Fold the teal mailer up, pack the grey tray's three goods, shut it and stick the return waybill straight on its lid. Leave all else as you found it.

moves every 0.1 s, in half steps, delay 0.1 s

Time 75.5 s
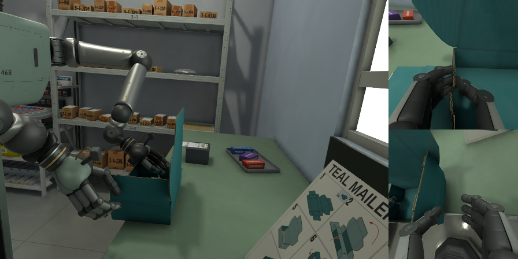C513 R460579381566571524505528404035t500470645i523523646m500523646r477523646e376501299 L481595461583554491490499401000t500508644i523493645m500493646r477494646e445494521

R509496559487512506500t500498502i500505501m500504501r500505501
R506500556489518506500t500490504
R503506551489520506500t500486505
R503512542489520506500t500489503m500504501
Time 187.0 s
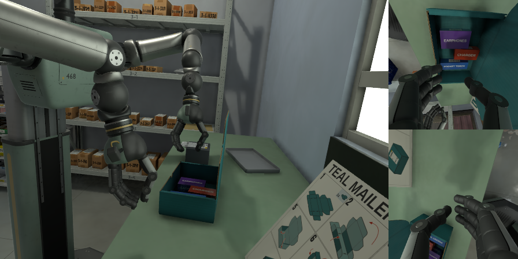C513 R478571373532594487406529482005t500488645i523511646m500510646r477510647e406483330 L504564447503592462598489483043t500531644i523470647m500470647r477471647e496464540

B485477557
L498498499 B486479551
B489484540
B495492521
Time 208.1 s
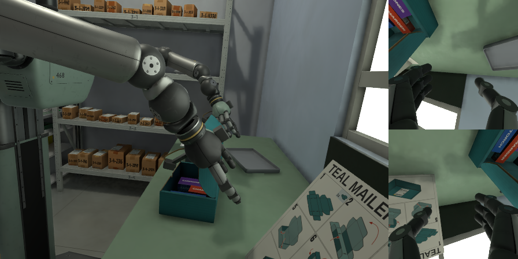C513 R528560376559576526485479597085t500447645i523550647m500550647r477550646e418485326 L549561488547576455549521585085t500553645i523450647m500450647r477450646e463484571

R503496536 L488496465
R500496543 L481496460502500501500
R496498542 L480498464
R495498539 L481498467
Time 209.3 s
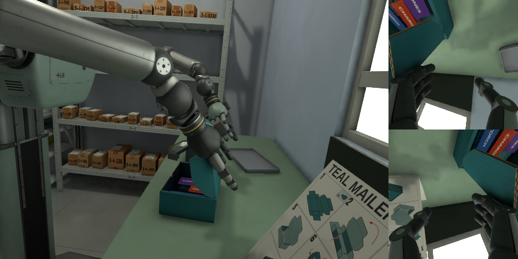C513 R529560391559576525485480597086t500447645i523544647m500551647r477550646e425485331 L544561474546577455549520585085t500553645i523456647m500450647r477450646e467484565

R494496493i500512499 L499494508i500486498
R492492482i500512499 L501492520i500486498
R491492475i500509499 L500492526i500490498e491494512
R486494475i500504499 L497494529
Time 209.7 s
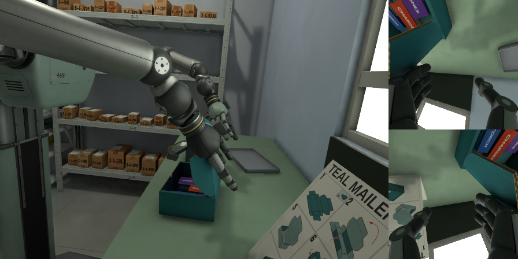C513 R528559389559576526485480597086t500447645i523554647m500551647r477550646e424485330 L544560476546576455549520585085t500553645i523446646m500450647r477450646e466484567

R478500485i500501499 L485498522i500498500
R472504495i500499500 L474504516500498500500i500502501
R469508503i500498500 L470508510i500505501
R468510504i500497500 L469510507i500506501
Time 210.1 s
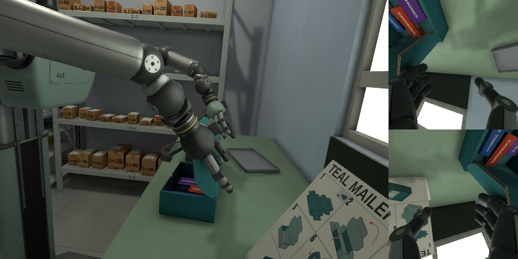C513 R524559385560576525485480597085t500448645i523556646m500551647r477550646e419485327 L541560481547576455548520585085t500552645i523443646m500450647r477450646e463483571

R470510505i500497500 L470510505i500505500
R472510510500498500500e491502494 L470512501i500503500
R476510516i500499500e500500500 L473510493
R481510520e507498505 L477508489
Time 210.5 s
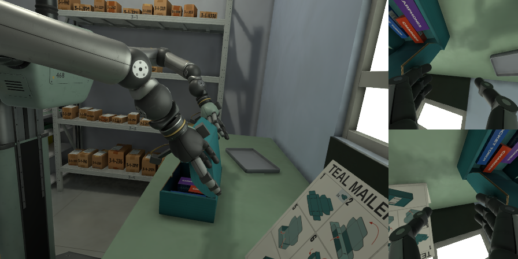C513 R518562387560576525485480597085t500448645i523552646m500551647r477550646e416486325 L535563482547576456548520585085t500552645i523450646m500450647r477450646e461484574

R490504513i500500501e507502505 L484504491e503504497
Le504494495
R497498501 Li500498500
hold
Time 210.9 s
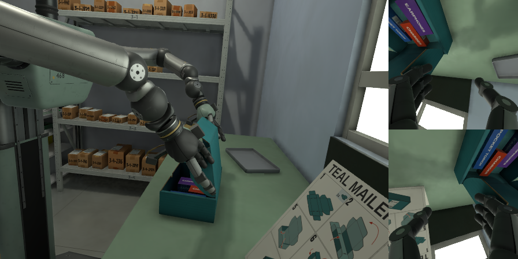C513 R516563389559576526484480597086t500447645i523550647m500551647r477550646e416486325 L532564480547576456548520585085t500552645i523451647m500450647r477450646e461485574

hold
Li500497500
L496496500
R497496501i500502499 Li500497500
hold
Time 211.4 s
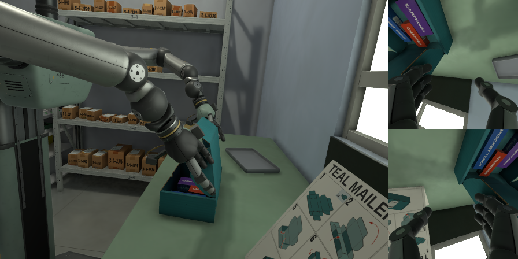C513 R516563389559576526484480597086t500447645i523550647m500551647r477550646e416486325 L532564480547576455548520585085t500553645i523450647m500450647r477450646e461485574

Li500497500
hold
hold
R506494502i500503499 L505494498
R514492501 L513490494i500498499
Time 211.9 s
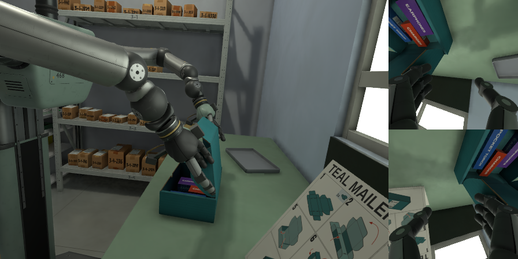C513 R516563389559576526484480597086t500447645i523549647m500550647r477550646e416486325 L532564480547576455548520585085t500553645i523449647m500450647r477450646e461485574

R517490500i500503500 L516490491
R517490500 L517490494
R519490501 L517490494
R516490502 L516492493
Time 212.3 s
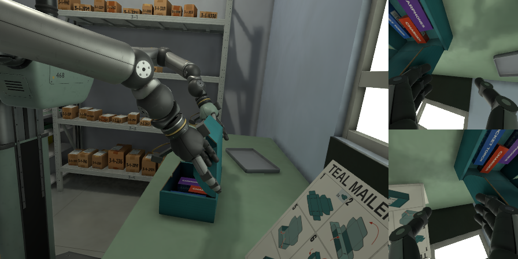C513 R520562389559576526484480597085t500447645i523552646m500550647r477550647e419485327 L536562479547576455548520585085t500552645i523449646m500450647r477450647e462484572

R510492502 L507494494i500499500
Rr500503500 L501496498r500497500
hold
Ri500499500r500504500 Li500501500r500496500
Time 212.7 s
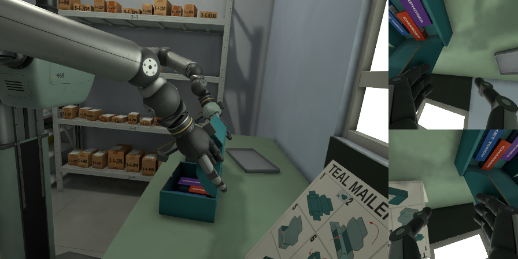C513 R522561389559576526484480597085t500447645i523552646m500550647r477549647e420485328 L538561478547576455548520585085t500552645i523448646m500450647r477451647e463484570

L498496499
R503492497 L505494504r500496499
R512488492i500499500r500504499 L512490507r500496499
R518490492r500504499 L518490503r500496499
R521496496r500500499 L522494498r500501500
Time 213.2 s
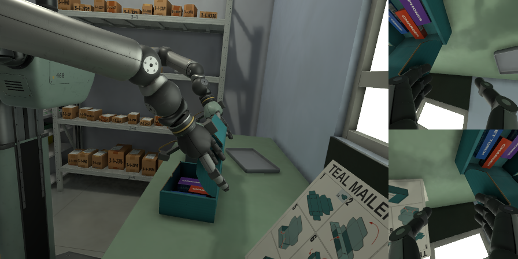C513 R524559388559576526484480597085t500447645i523550647m500550647r477551647e420485328 L540560479547576455548520585085t500552645i523450646m500450647r477448646e463484570

R522500498r500498500 L522500494
R519500501 L519500490
R511498500 L511498494
hold
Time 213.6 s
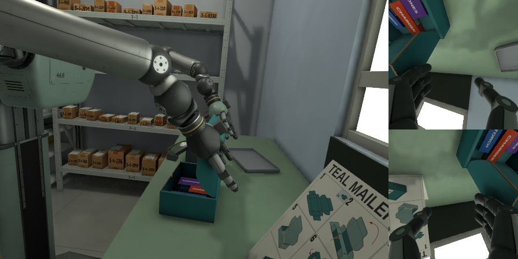C513 R529559388559576526484480597085t500447645i523550647m500550647r477551646e424485330 L545560478547576455548520585085t500552645i523450646m500450647r477449646e466484567

R497498501
Ri500502500
Li500499500
hold
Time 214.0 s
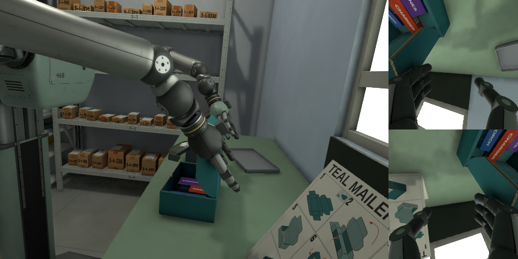C513 R529559387559576526484480597085t500447645i523550647m500550647r477551646e424485330 L545560478547576455548520585085t500552645i523450646m500450647r477449646e466484567

R495498502i500502500 L493500501
R482500501 L483502504
R471502503i500502500 L474504507e491496512
R468502504 L468504509
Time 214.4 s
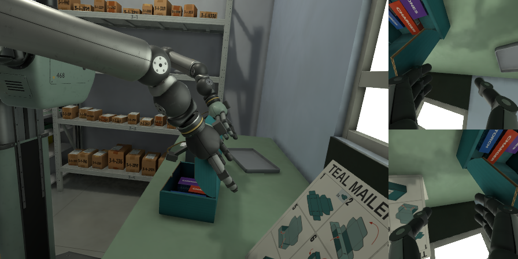C513 R527560388559576526484480597086t500447645i523550647m500550647r477551646e423485329 L543560478547576455548520585085t500552645i523450647m500450647r477449646e465484568

R470502505 L469502507i500498500
R475502507i500503500e496496499 L474504500
R480502512 L480504496
R490502515 L485502490
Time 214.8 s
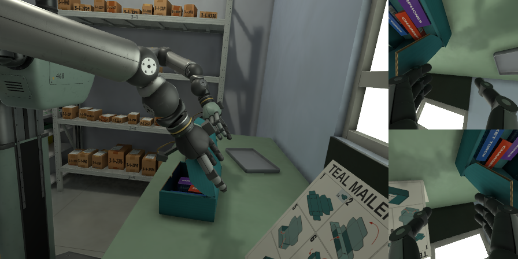C513 R522561389560576525484480597086t500447645i523550647m500550647r477551646e420485327 L538561479547576455548520585085t500552645i523450647m500450647r477449646e463484571

R495500517i500503499 L489500485
R496500520i500504499 L492502482i500497500
R499500519 L493500484
R498500516i500507499 L494498487
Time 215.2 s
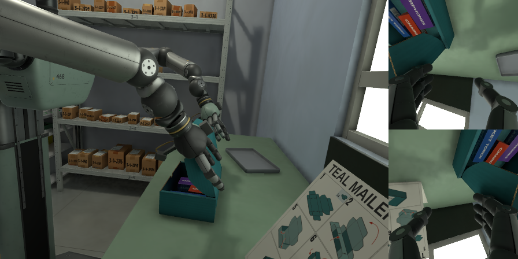C513 R521561391559576525484480597082t500447645i523547647m500547647r477551646e420485328 L536562477547576456548520585082t500552645i523452647m500453647r477449646e464484570

Ri500508499m500506499 L494498489i500494499m500494499
R497498512i500509499m500508499 L496498490499500497500i500493499m500492499
Ri500510498m500509499 Li500492499m500491499
Ri500511498m500510499 L495498491i500491499m500490499
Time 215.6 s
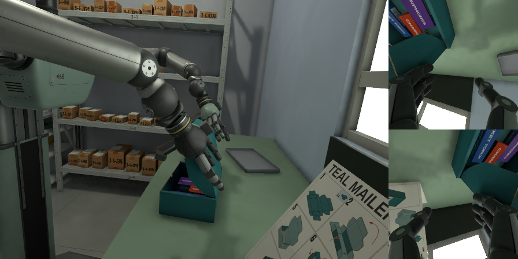C513 R521561392559576526484480597080t500447645i523547647m500545647r477551646e421485328 L536562476547576455549520585080t500553645i523453647m500455647r477449646e464485570

Rm500511499 Lm500489499
Ri500512498m500512499 Li500491499m500488499
Rm500512499 Lm500487498
R492500514501504498500m500513498 L488500491499496502500i500491498m500487498
R476506518503512499500i500511499 L473506493497488501500m500487498
